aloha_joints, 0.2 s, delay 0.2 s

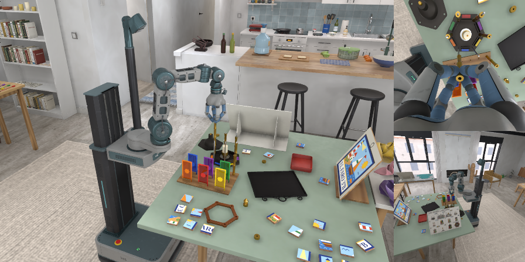R joints 13 -56 -1 99 2 81 100, 459 181 1094, 1 0 -100, 52 -85 0, 9, tips 0 -13 157, 14 0 157, 0 15 157, -14 0 157. Torso joints 587. Base. Camera 950 -1283 1801, -34 82 -45, 92 38 0
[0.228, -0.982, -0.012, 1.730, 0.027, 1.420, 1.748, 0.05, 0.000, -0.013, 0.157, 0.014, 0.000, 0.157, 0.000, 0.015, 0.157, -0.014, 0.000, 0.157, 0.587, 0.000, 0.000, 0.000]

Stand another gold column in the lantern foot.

[0.228, -0.986, -0.013, 1.749, 0.005, 1.404, 1.773, 0.00, 0.000, 0.001, 0.149, -0.008, 0.000, 0.144, 0.000, -0.007, 0.144, 0.008, 0.000, 0.144, 0.587, 0.000, 0.000, -0.001]
